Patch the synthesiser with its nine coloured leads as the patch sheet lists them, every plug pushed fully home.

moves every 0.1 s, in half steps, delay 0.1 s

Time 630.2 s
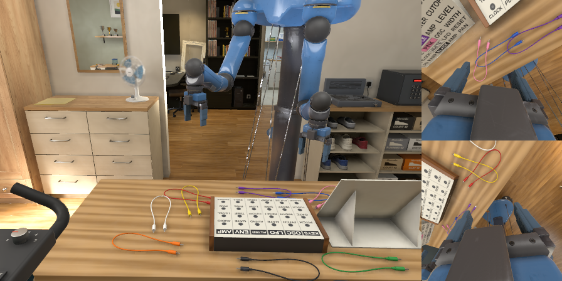C521 R479589533500600500431500572094e512555602 L601617507500600500431500572094e615583582

hold
L496496500497504497500
L488492498490512492500
L482488497485516488500
L481486499486516486500
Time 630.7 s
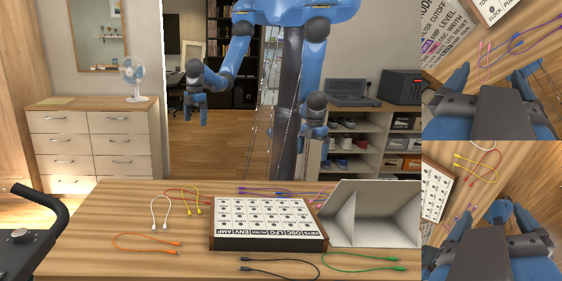C521 R479589533500600500431500572094e512555602 L599616507504600495435506576094e615583582

L485490499491512490500
hold
L501498498498500499500
hold
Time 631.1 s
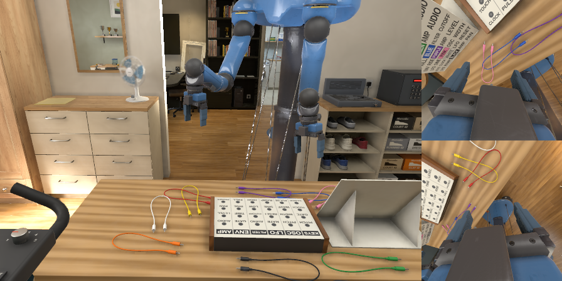C521 R479589533500600500431500572094e512555602 L597614506510599489442515580094e615583584

L500500500
B501498502
B504492508
B508485516
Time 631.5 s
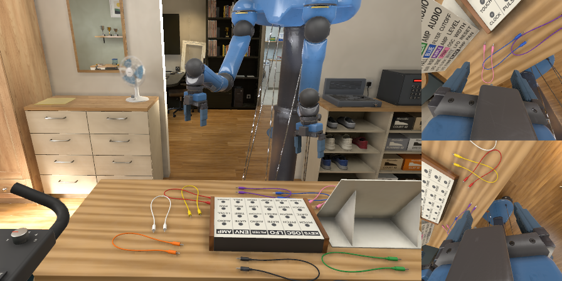C521 R479589533500600500431500572094e512555602 L597614506510599489441515579094e615583584

B512477525
B516470532
B520464539
B524458545
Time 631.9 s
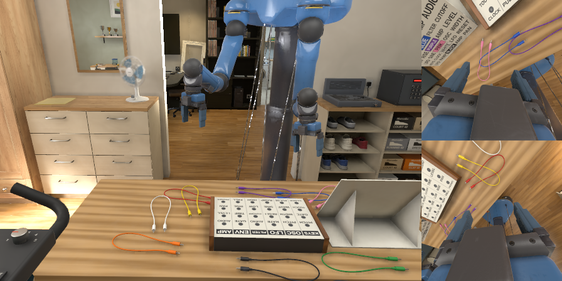C521 R476589528500600500425500566094e504555599 L596614511510599490434515574094e609583589

B527453551
R498500499 B529449556
B531447559
B533444562
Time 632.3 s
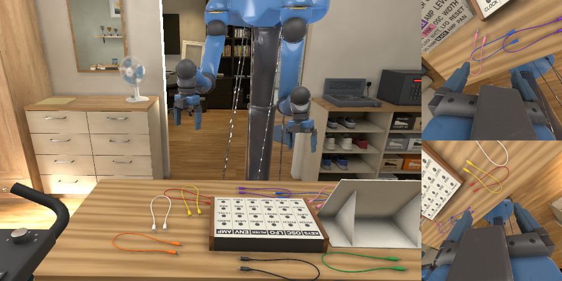C521 R471589517500600500415500553094e488555592 L592614520512599491423515562094e593583598

B534442565
B535441566
B535441565
B534442564
